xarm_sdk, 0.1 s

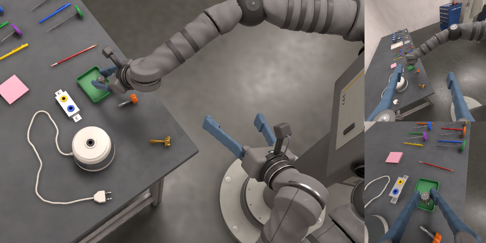R 801 -43 74, 64 -17 -75, -26 -96 0, 28. L 401 142 415, 53 -69 -50, -85 -39 -35, 124. Camera 504 512 1305, 1 -36 -93, -98 -21 7
right.set_servo_cartesian([801.4, -43.2, 74.0, -179.9, -41.3, -15.4])
right.set_gripper_position(195)
left.set_servo_cartesian([401.3, 142.2, 415.5, -144.5, -52.4, -94.7])
left.set_gripper_position(850)

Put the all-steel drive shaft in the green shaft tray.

right.set_servo_cartesian([810.6, -45.9, 64.1, -180.1, -40.5, -15.2])
right.set_gripper_position(127)
left.set_servo_cartesian([401.2, 142.3, 415.5, -144.5, -52.4, -94.7])
